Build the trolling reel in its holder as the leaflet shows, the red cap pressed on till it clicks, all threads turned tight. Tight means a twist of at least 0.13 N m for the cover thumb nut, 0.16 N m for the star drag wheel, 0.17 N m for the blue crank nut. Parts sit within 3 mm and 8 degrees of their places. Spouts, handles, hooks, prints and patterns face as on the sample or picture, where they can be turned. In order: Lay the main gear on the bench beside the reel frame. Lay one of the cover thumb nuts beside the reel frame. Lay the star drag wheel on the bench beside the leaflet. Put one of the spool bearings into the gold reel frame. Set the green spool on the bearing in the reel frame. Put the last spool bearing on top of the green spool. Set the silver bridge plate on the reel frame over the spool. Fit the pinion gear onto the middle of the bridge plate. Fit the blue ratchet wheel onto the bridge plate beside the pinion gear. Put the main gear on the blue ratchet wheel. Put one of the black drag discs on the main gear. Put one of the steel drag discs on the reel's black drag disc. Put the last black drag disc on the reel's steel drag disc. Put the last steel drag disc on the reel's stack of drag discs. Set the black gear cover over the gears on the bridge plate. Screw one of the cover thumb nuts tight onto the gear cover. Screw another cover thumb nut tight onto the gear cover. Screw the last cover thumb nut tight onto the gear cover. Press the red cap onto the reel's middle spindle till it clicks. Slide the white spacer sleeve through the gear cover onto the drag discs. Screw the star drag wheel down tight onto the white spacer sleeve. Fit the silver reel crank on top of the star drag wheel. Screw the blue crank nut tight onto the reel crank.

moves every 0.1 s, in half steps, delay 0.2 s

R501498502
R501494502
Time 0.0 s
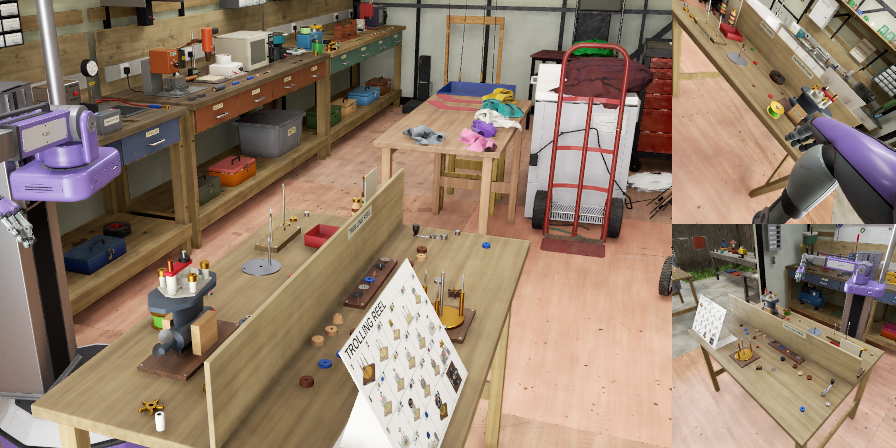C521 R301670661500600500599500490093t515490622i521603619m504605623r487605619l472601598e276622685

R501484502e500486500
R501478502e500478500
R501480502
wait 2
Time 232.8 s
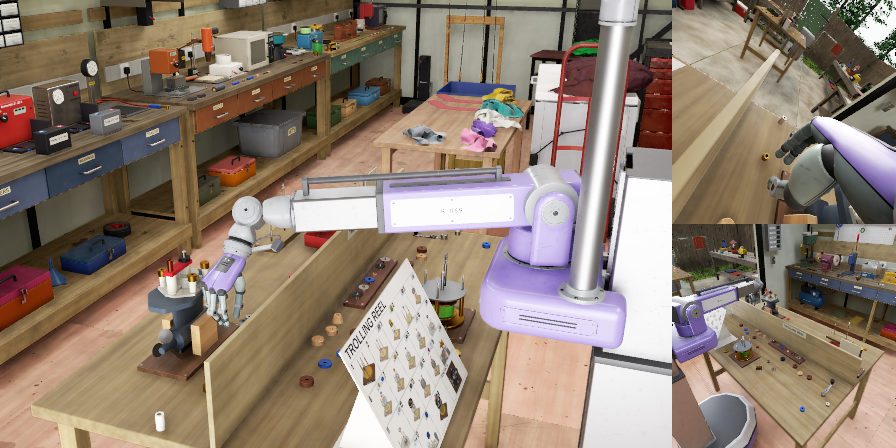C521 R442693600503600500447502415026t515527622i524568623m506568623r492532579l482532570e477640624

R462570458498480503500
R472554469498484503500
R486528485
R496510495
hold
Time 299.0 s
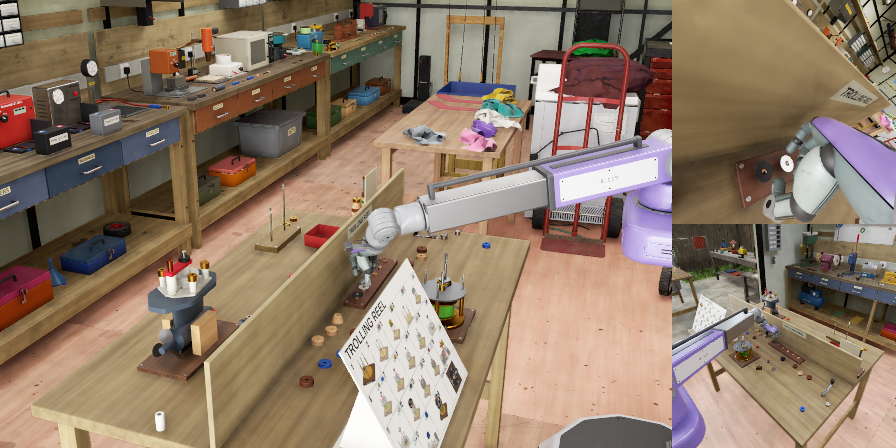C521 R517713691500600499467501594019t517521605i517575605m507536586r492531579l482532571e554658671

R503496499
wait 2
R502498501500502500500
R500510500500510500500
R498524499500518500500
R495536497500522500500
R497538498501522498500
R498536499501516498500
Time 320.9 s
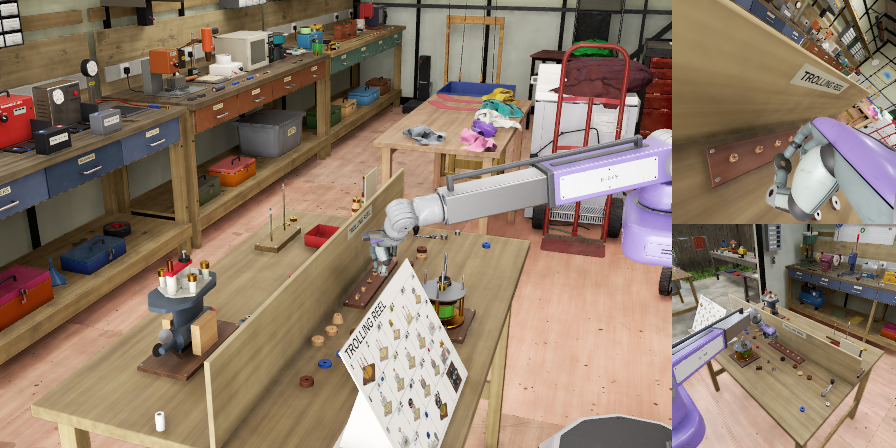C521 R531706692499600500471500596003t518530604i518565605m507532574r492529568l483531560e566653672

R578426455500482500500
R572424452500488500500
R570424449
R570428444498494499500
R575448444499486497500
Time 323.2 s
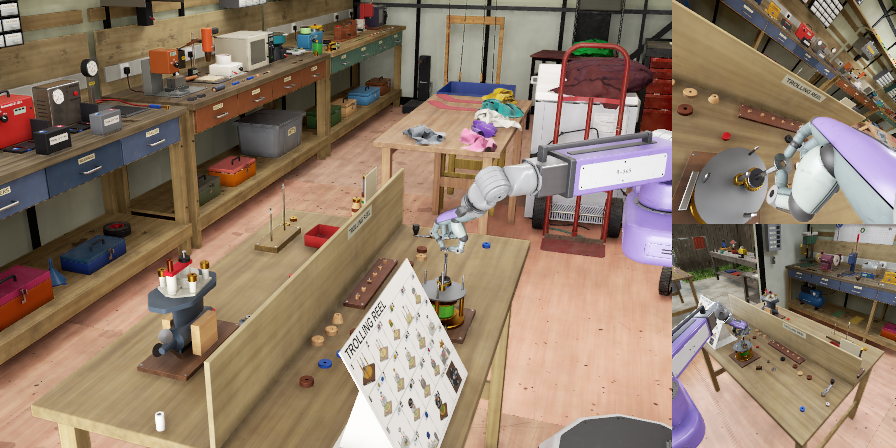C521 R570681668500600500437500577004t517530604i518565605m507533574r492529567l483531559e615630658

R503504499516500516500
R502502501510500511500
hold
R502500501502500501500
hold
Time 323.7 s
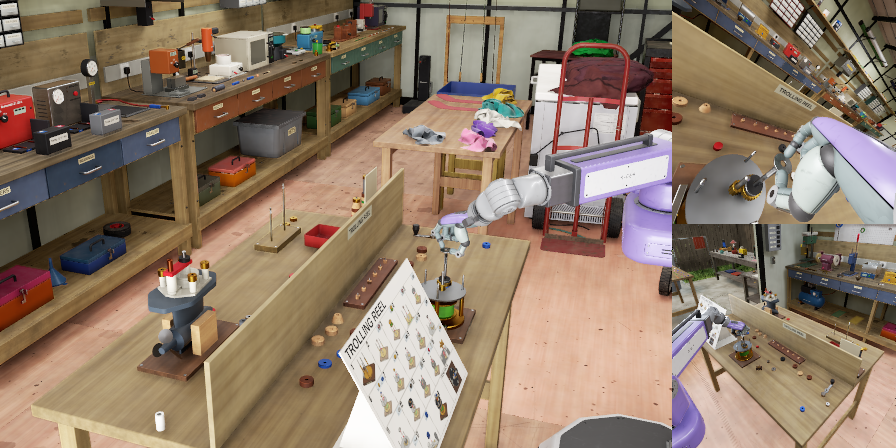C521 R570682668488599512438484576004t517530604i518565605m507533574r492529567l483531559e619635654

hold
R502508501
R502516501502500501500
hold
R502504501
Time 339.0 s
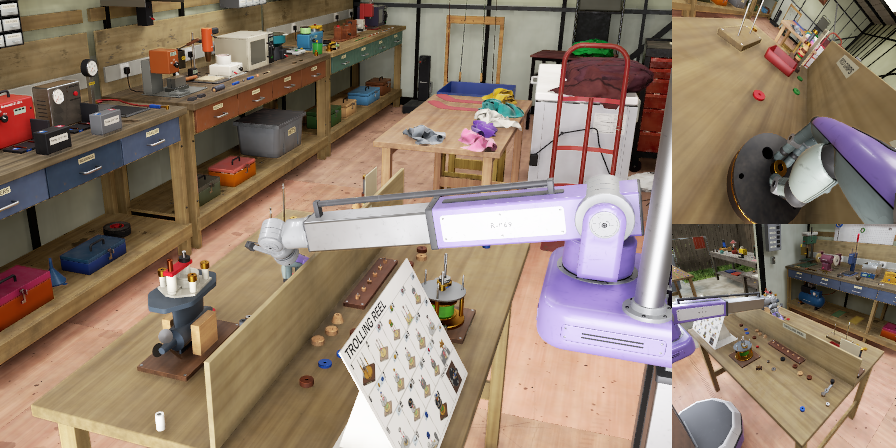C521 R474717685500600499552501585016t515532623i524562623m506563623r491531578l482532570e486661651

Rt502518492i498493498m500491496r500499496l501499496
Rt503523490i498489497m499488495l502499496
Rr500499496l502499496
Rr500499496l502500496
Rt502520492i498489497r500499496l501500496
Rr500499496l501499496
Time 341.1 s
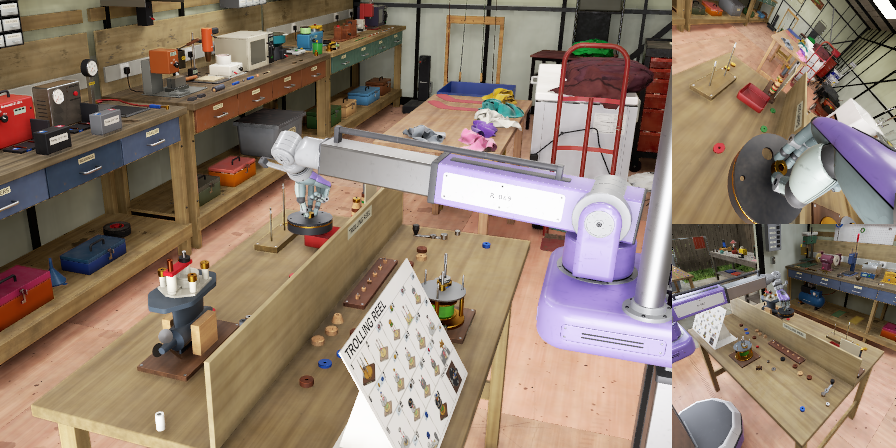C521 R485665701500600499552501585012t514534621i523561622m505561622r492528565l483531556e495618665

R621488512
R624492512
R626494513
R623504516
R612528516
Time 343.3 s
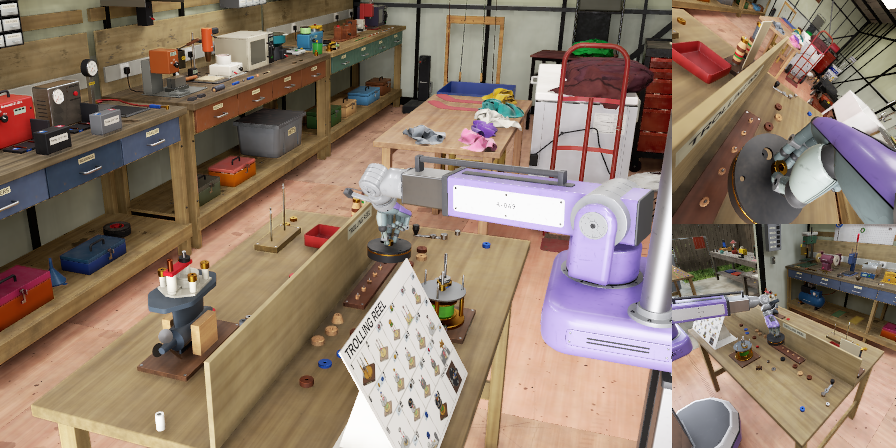C521 R537689704500600499552501585012t514534621i523561622m505562622r492528565l483531556e545636665

B480539499
B485528499
B493515499
B498510500
B501517500
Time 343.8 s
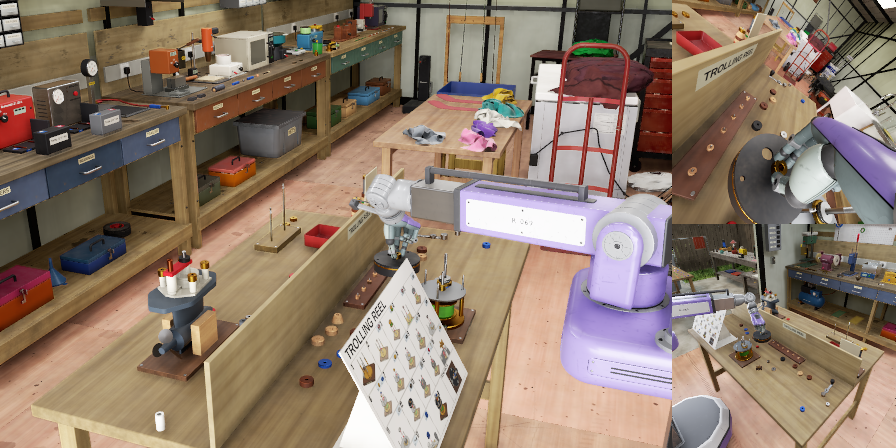C521 R540688683500600500553500585012t514534621i523561622m505562622r492528565l483531556e548637643

B500531500
B500545500
Rt503519493i498488497r500500498 B500556501
B500561501
B500563501
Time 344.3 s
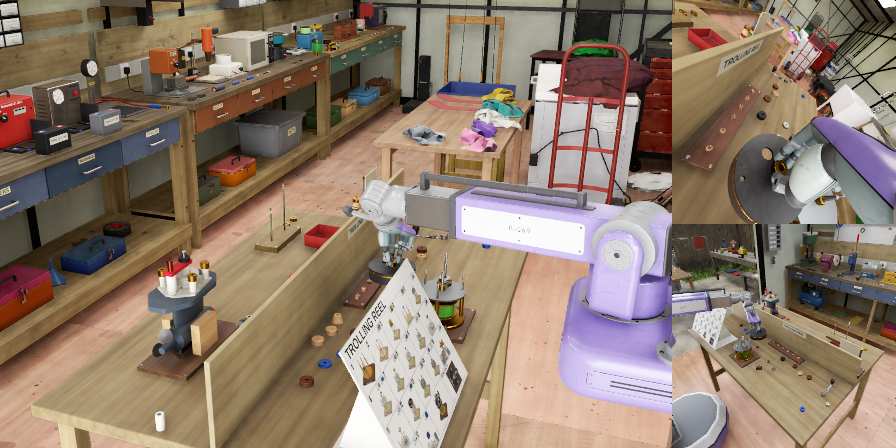C521 R535689669500600499553501585012t514534621i523561622m505562622r492528565l483531556e544636631

Rt503519492i499489497m501491496l501500501 B500561500
Rt503519492i499491497 B500555500
Rt503518493m500492497 B500544500
Rt503517493i498492497m500493497 B500532501
Rt503519492i498490497m499491496 B500518500
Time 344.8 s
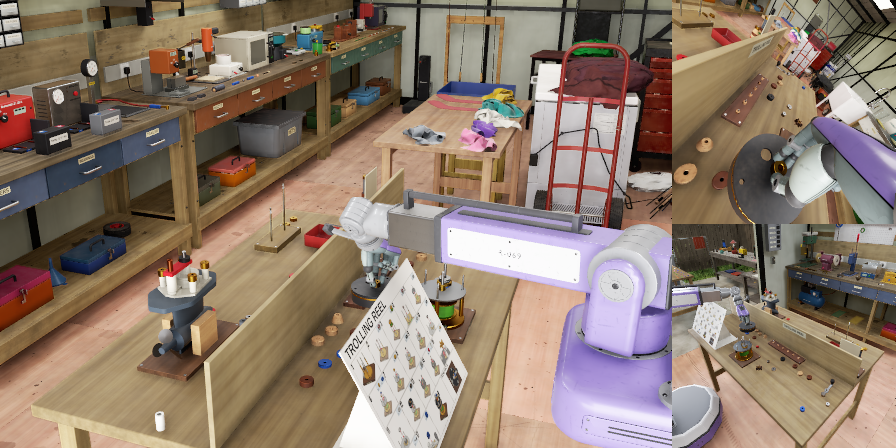C521 R524689640500600500553500585012t514533621i524560622m507562622r492528564l483531556e533637602

Rt503520492i498489497m500490496
hold
hold
hold
hold
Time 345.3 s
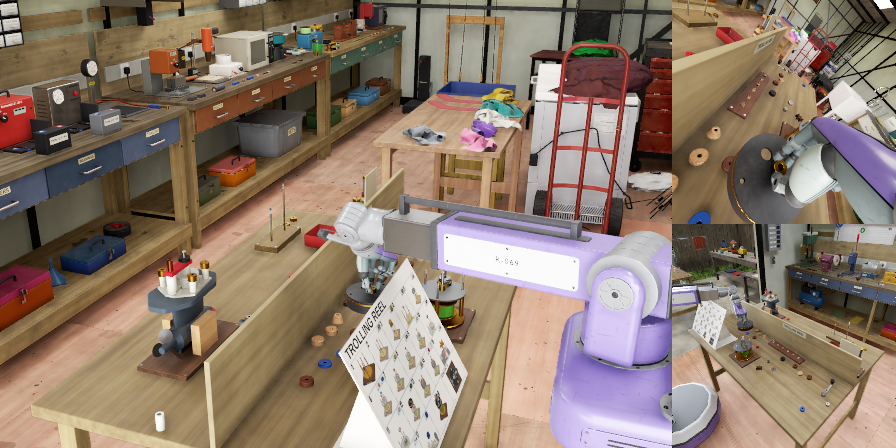C521 R522689634500600499553501585012t514534621i524561622m507562623r492528564l483531556e530637594

hold
R502494501
R502470504500506500500
R505442508500512500500
R519416516500522500500t504519492
R536406522500532500500
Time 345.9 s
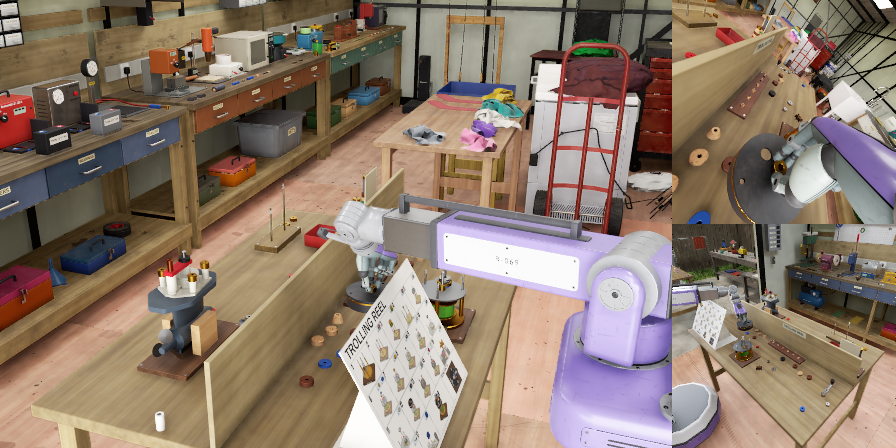C521 R522687634500600499553501585012t514534621i524561622m507562623r492528564l483531556e530635594

R561422527500538500500
R582448530500540500500
R600476536500542500500
R608494541501542498500
R610500549501542498500
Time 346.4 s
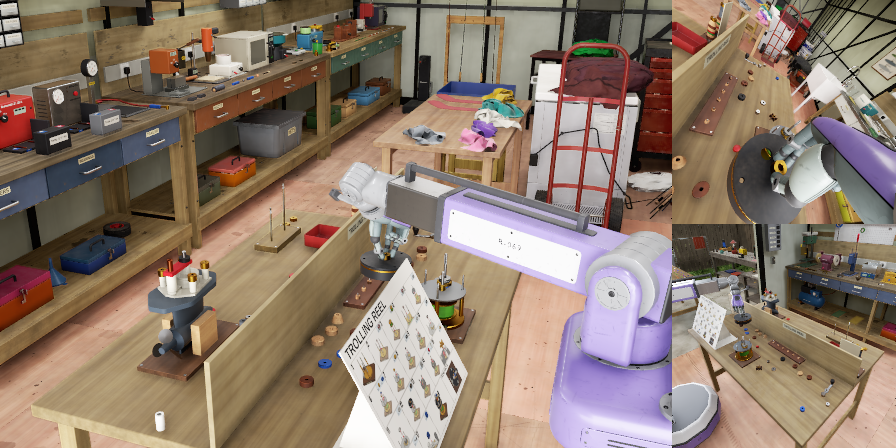C521 R532669640499600499574501568012t515534621i524561622m507562623r492528564l483531556e533620602

R609498560501542498500
R601496569501540498500
R590496572501540498500
R565502555499536497500
R540508535501532498500t505519492i497488496
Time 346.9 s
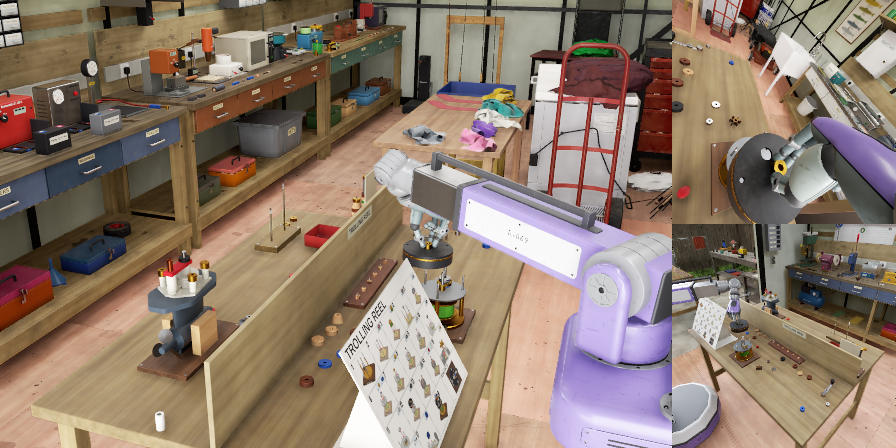C521 R558668653499600500593501538012t515534621i524561622m507562623r492528564l483531556e549619619

R517508515501520498500
hold
R501498498500502500500
hold
hold
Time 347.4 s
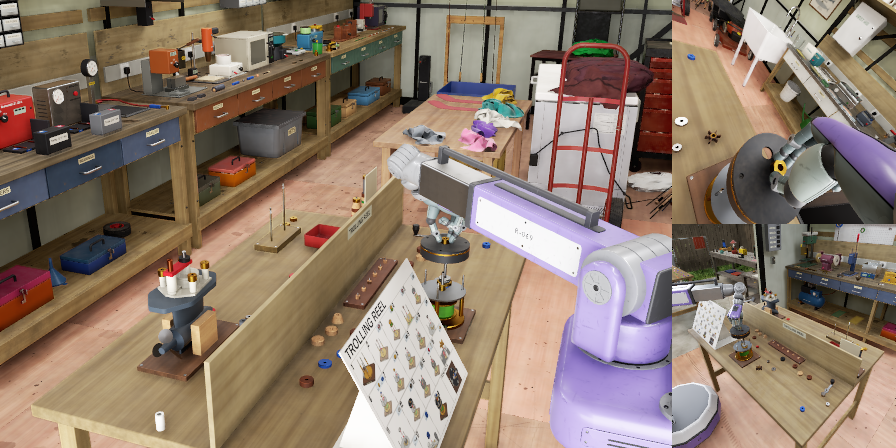C521 R567669661500600500599500517012t517534621i524561622m507561622r492528564l483531556e554620632

R499518497t501520492m499491496
R499540497
R499556497499500502500
R501560498
R501558498
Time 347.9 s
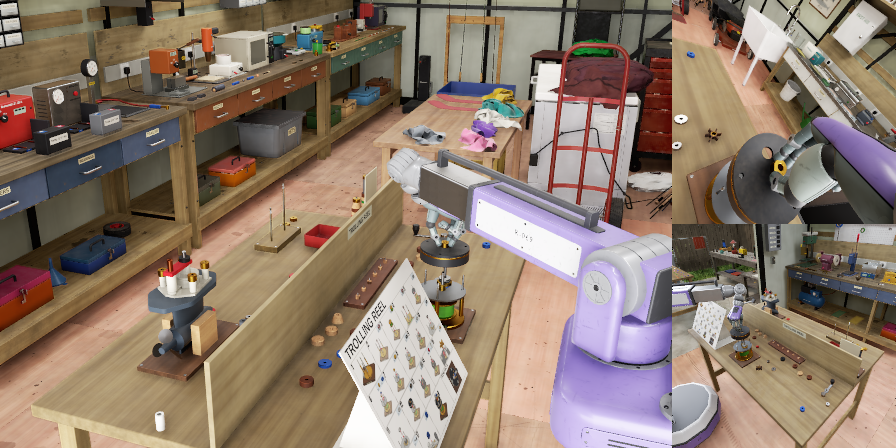C521 R567671661500600500599500517012t516534621i523561622m506561622r492528564l483531556e554623631

R501550498
R500528500
hold
hold
R501498498
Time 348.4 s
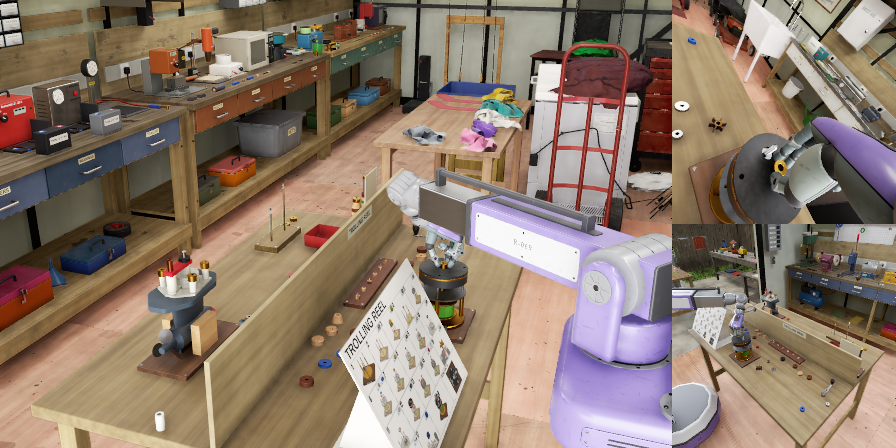C521 R567686661499600500599501517012t515534621i523561622m506561622r492528564l483531556e554634631

hold
R501500498
R500504500503502499500
R500510500
R500512500501502498500
R501508498
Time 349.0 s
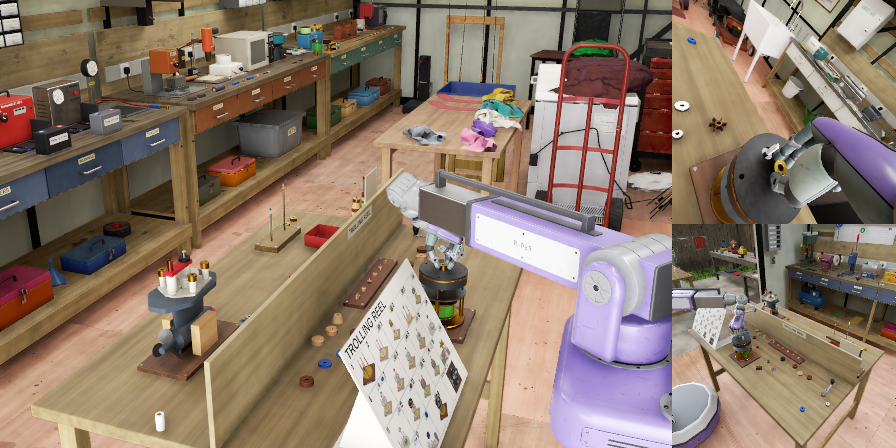C521 R567687661499600501599500516012t515534621i523561622m506561622r492528564l483531556e554634631

hold
hold
Rt501519492
hold
R500500500
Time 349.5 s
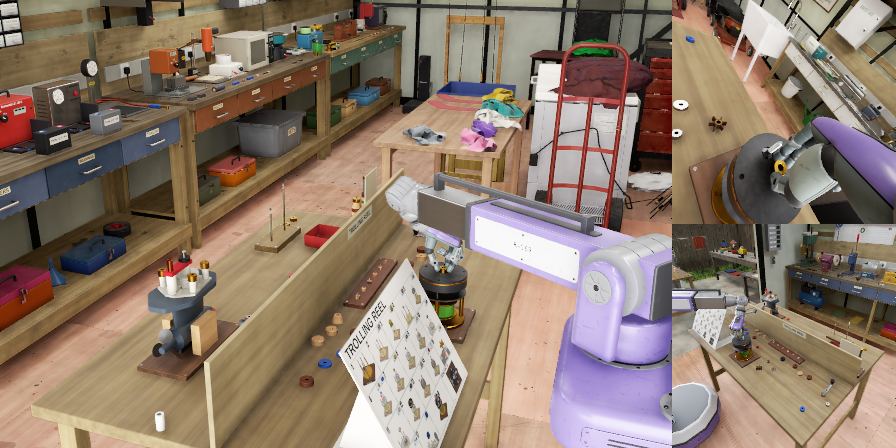C521 R567688661500600501599500515012t515534621i523561622m506561622r492528564l483531556e554636631

R500506500
R501514498
R501512498
hold
hold
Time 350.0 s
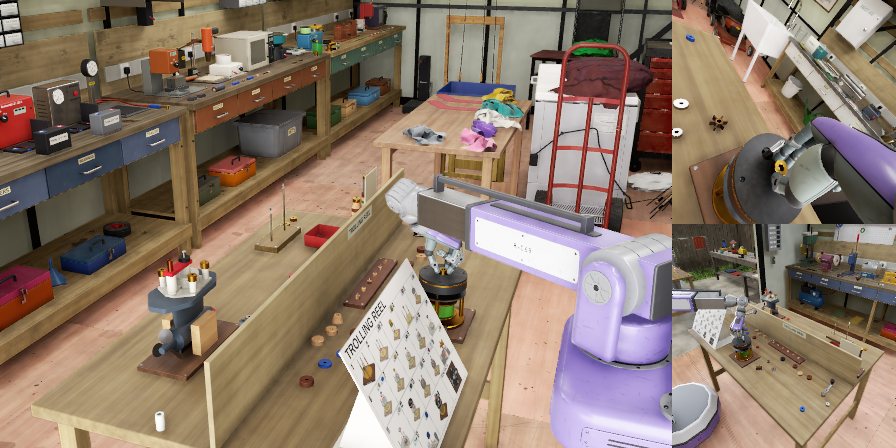C521 R567689661500600501599500515012t514534621i523561622m506561622r492528564l483531556e553637631

R501496498
R501490498
R501488498
hold
hold
hold
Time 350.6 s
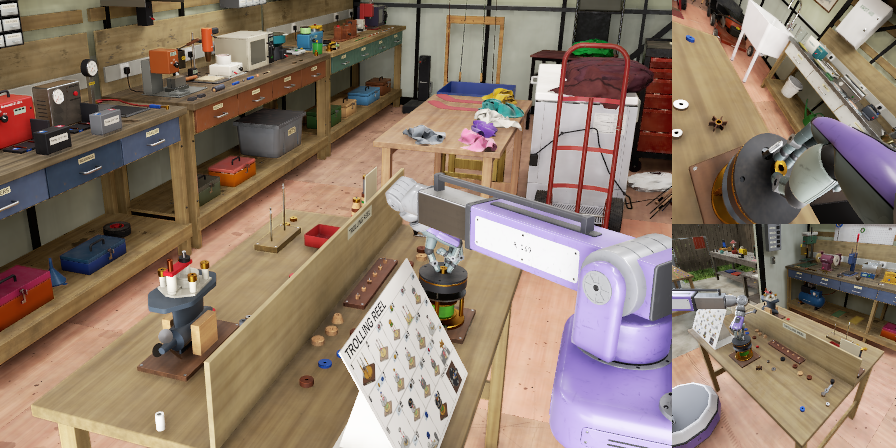C521 R567688661500600500599500515012t514534621i523561622m506561622r492528564l483531556e554636631

R502502501500506500500
R501508503497510501500
R501510503497510501500
R500510500
hold
hold
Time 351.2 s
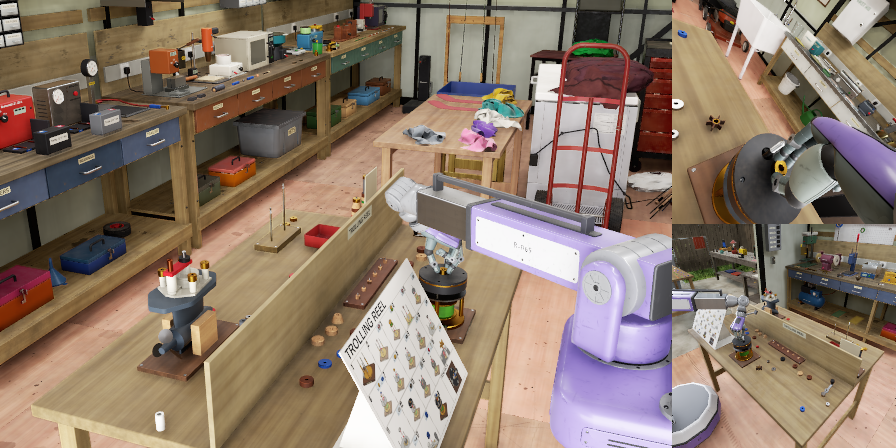C521 R567690661500600499599500510012t514534621i523561622m506561622r492528564l483531556e553637634

hold
R500504500
R500510500
R501514498t504519493
R501512498
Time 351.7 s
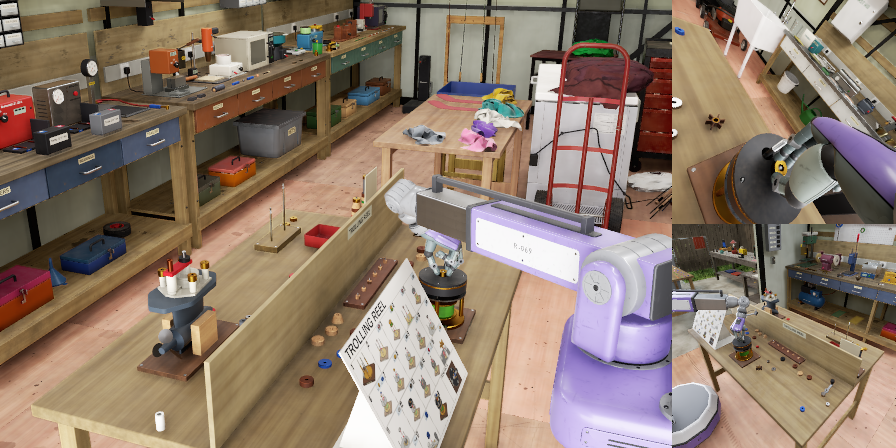C521 R567691661500600499600500510012t514534621i523561622m506561622r492528564l483531556e553638634

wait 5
Rt501510497i499494498m500495498r500500499
Rt500501500i500501500m500501500r499500500l501500500
Rt500499500r499500500l500500499
Rm500501500r500500499l499500500
Rt500499500i500501500r501500500l500500501
Rt500499500m500501500l500500501
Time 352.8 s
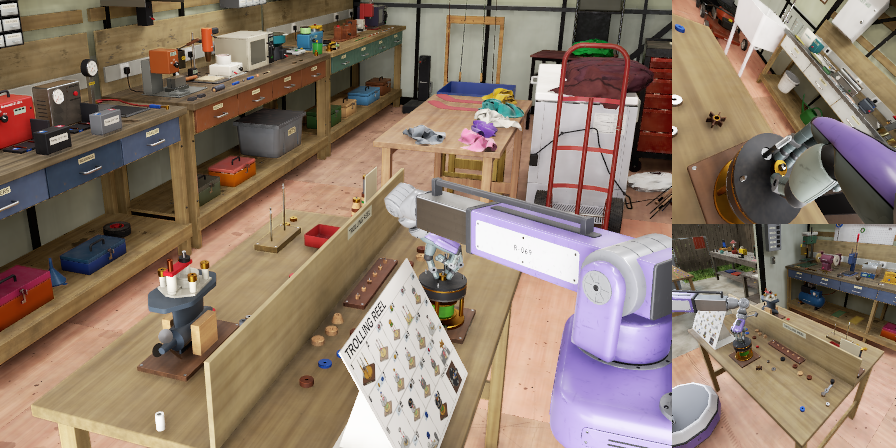C521 R567693661500600499600500510015t514532622i524562622m506563623r492528564l483531556e553640634

Rt500495500i500505500m500505500r500500501l501500501
Rt501491500i500509500m500508500r499500503l500500502
Rt501490500r499502507l500500507
Rt501492500i500504500r499501507l500500510
Rm501501500
Rr500501503l500501507
Rt500501500i500502500r500502505l500502506
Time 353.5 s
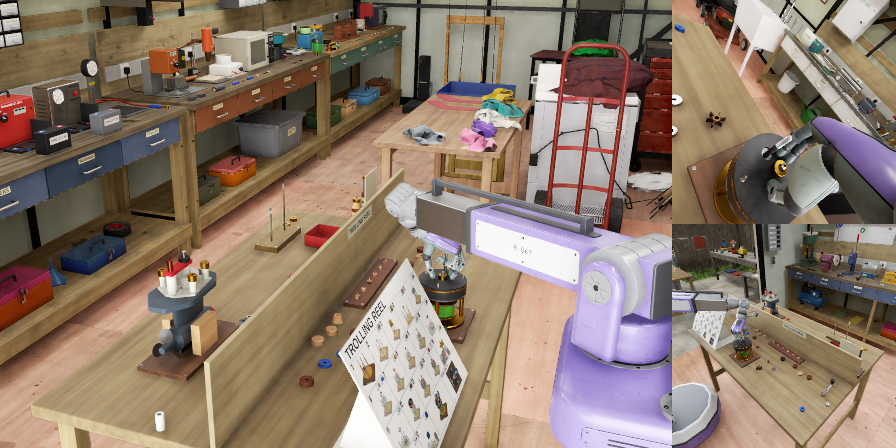C521 R567693661500600499600500510033t515523622i524571622m506571623r492529571l483531562e553640634

Rt500510498i500499500m500496499r500501502l500501503
Rt501519496i499495500m499492498r500499497l501500499
Rt502523493i499490499m499489497l501499496
Rt502516495l502499496
Rt499489503i501504501m500507502r500501503l500501502
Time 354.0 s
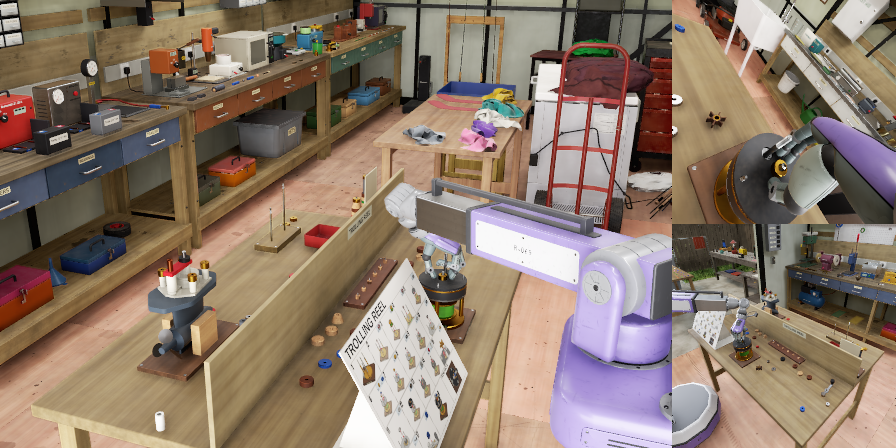C521 R567693661500600499600500510024t515529620i524570622m506568622r492531576l482532568e553641634

R503494499t499486504m501509502r500501503l499502504
R503470499t499485504i501506501m501509502
R502442501t499494501i500502500m500503501r499501502
R503418502t500501500m500499500l500500501
R507416511500496500500t500505499i500498500m500497500
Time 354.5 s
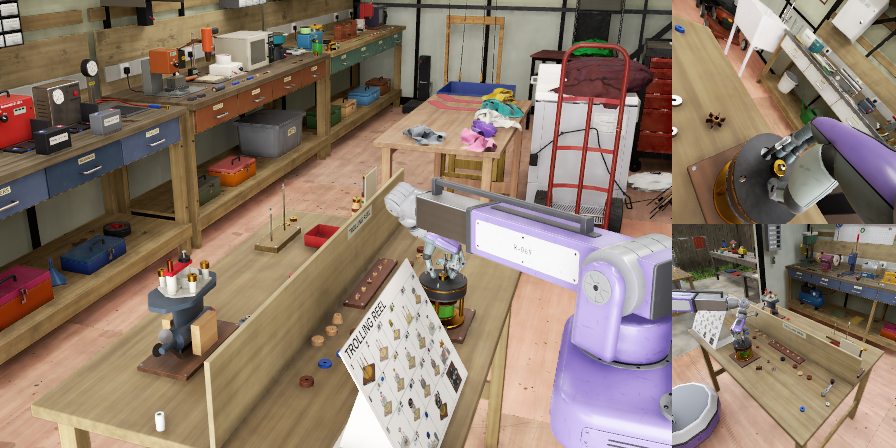C521 R567692661500600499600500510033t515523622i524570623m506572623r492531576l482532568e553639634

R511446537500484500500m500497500l500500501
R512488565500470500500
R507528581500462500500
R504550584503458499500
R495562583503456499500l501500501
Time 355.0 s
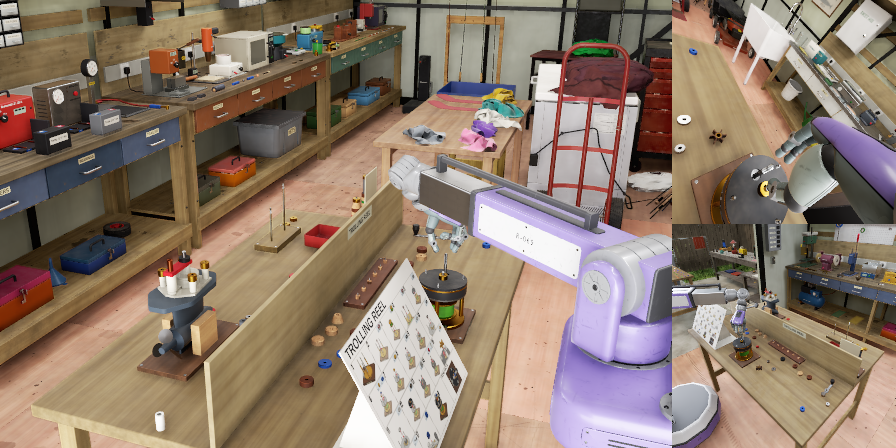C521 R569677668500600499598500520029t515525622i524569623m506569623r491532578l481533569e555627638

R489564584502456501500
R483566588502458501500
R478570587502458501500l500500501
R479584578503460502500
R484592565503462502500
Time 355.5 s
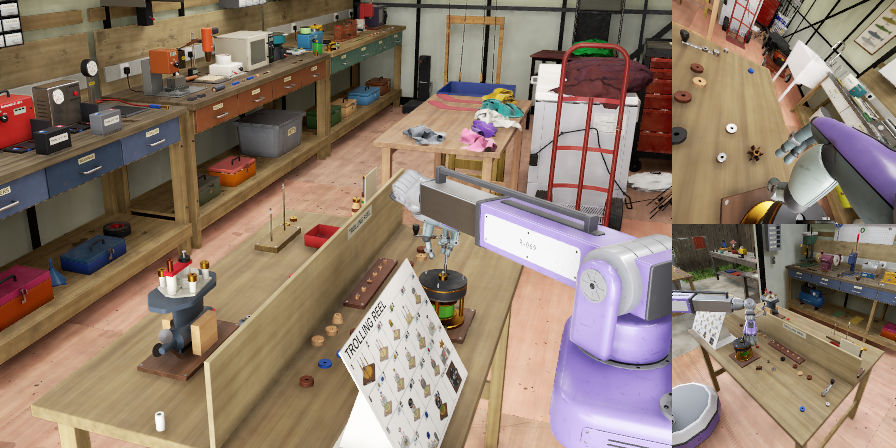C521 R567691689500600499585500552028t515526622i524569623m506569623r491532578l482532570e557639649

R489584545502468501500
R494566529502476501500
R497538512
R501514503502494501500
R501502498
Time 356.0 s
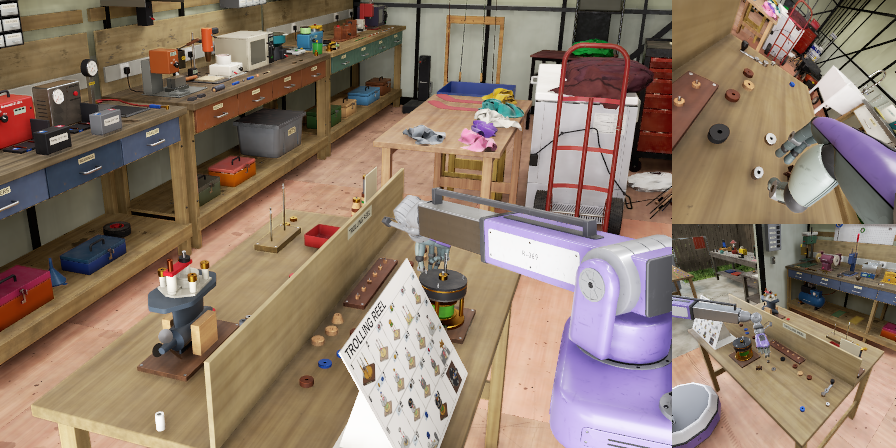C521 R564710703500600499568500574028t515526622i524569623m506569623r491532578l482532570e558656658

hold
hold
R497514501
R496530502500502500500
R495540501
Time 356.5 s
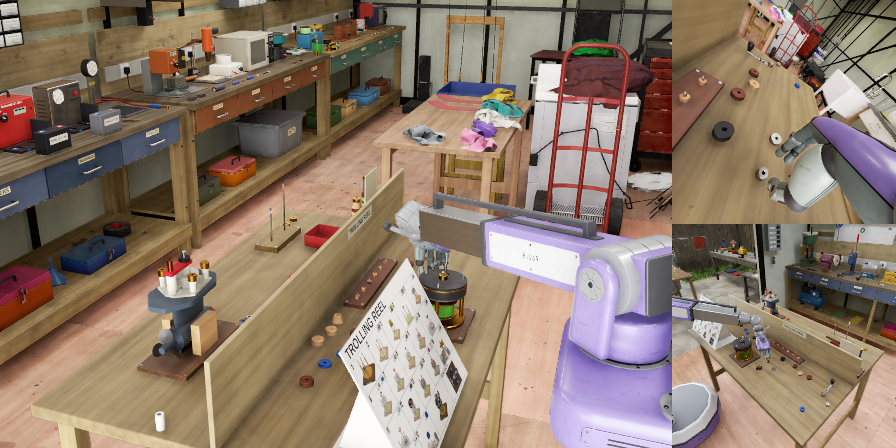C521 R563713704500600500565500576028t515526622i524569623m506569623r491532578l482532570e559658658

R496538502
R497534501
R500528500
R501516498
R501506498
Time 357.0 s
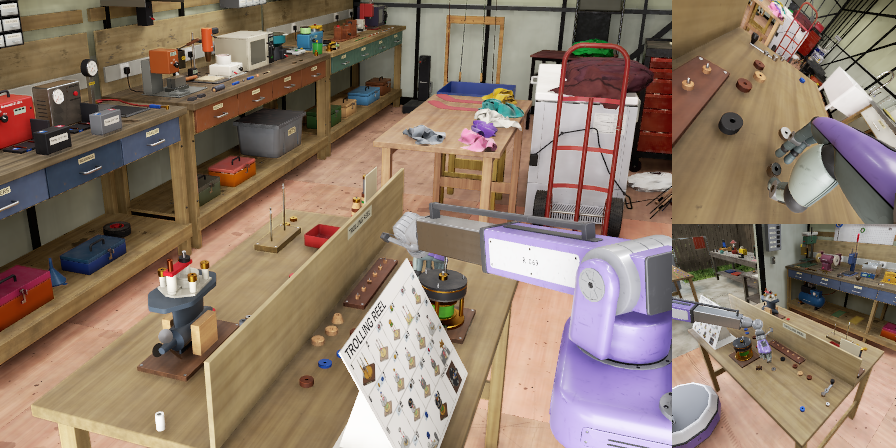C521 R562722705500600500565500576028t515526622i524569623m506569623r491532578l482532570e558665659

hold
Rt500501500i500496500m500497500
Rt500505500i500493500m500494500
Ri500493499
Rt500504500i500493499m500494500
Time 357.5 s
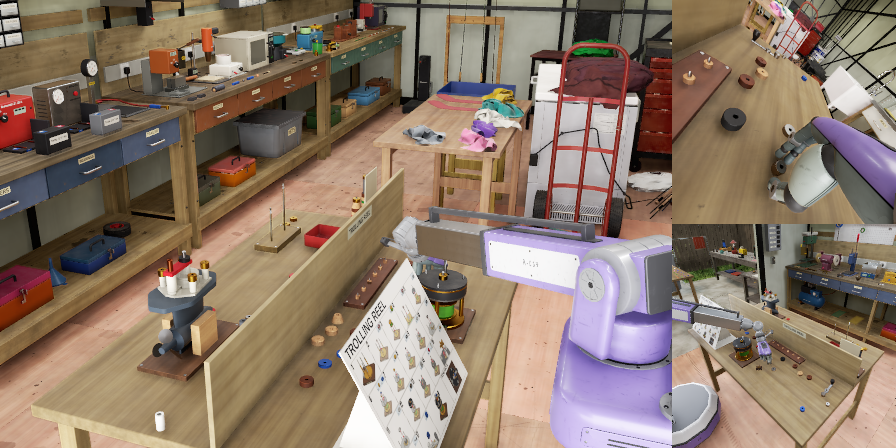C521 R562724705500600500565500576026t515526622i524567623m506568623r491532578l482532570e558668659

Rt500504500m500494500
Rt500504500m500494500
Rt500504500i500497499
Rt500504499i499498500m500498499
Rt501512496i498494499m500494497r501499496l501499498
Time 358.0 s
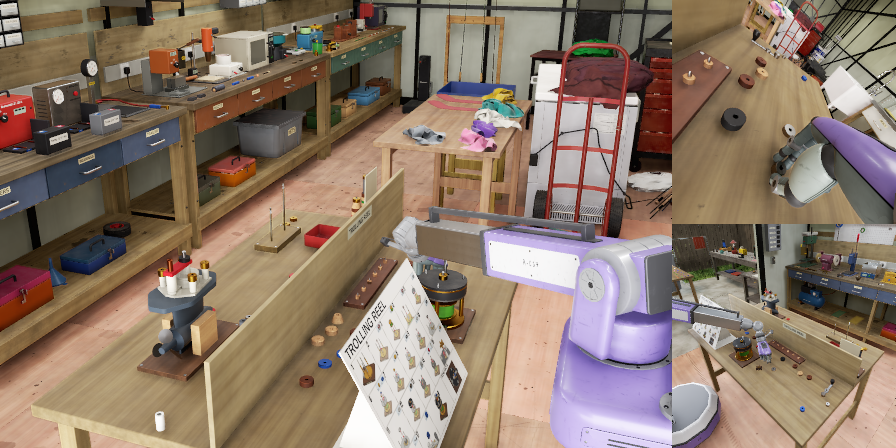C521 R562724705500600500565500576012t515532622i524560622m506559624r491532578l482532570e558668659

Rt502519492i498491498m499491495l502499496
Rt502520492i498489497m499490495r500499496
Rt502520492i498489497m499489495r500499496l502500496
Rt501513495i499493498m500492497r500499496l501499496
Rm500493497r500499496
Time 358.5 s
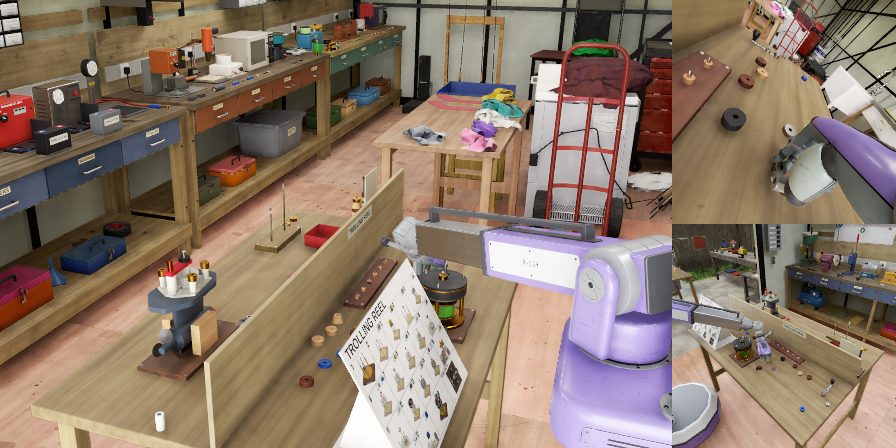C521 R562724705500600500565500576008t516534621i524558622m506557622r492531575l483531566e558668659

Rt500514495r500499496l501499496
Rt500513495i499494498m500494497r500499496l501500496
R499488497502496501500t500512496i499495499m500494498r500499496
R496470491502490501500r500499496l500500498
R493454484500482500500t500511496m500494498r500499496l500500498
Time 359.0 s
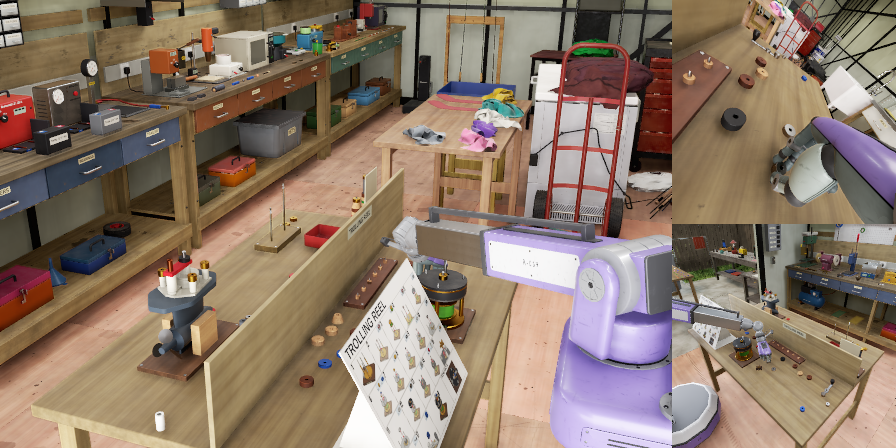C521 R562724705500600500565500576008t515534622i524557622m506557623r492529570l484530561e558668659

R487448476500472500500i499496499r500500496
R483448469500462500500t500510497l500501499
R484450465500458500500m500495498r500500497
R483450466500458500500i499497499r500500497
R483450466500458500500t500510497
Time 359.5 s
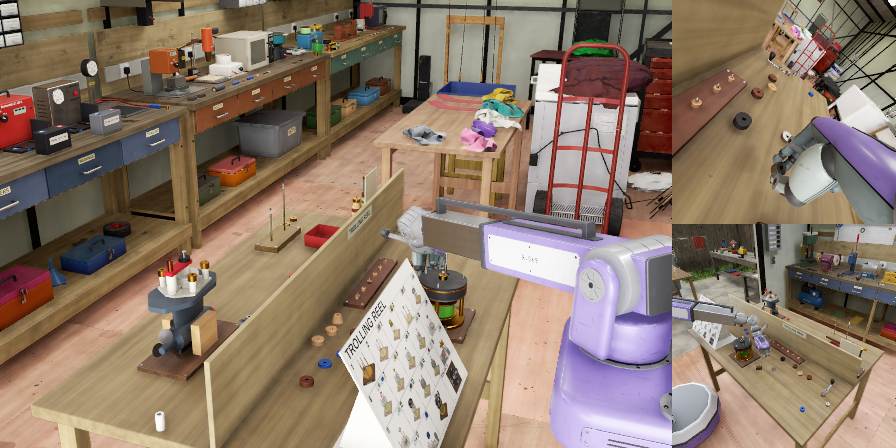C521 R560714700500600500547500588009t515533622i524557622m506558623r492529565l483531557e560659653

R481452465500458500500
R482452464502458501500t500509497
R482456464501460503500t500510497
R482458464499458502500t501511496i499496499m499494497
R481460465499458502500t501512496i499495499m499493497
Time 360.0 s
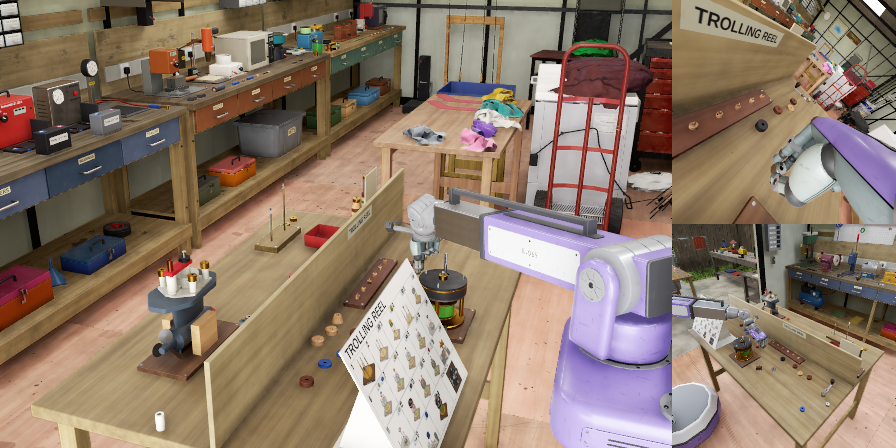C521 R555702692500600501513499599009t515533622i524558622m507558623r492528564l483531557e565649642

R480462463500458500500t501513496
R480472460500460500500t501513495
R476484458500460500500m500493497
R477494456499458502500
R483496458499458502500
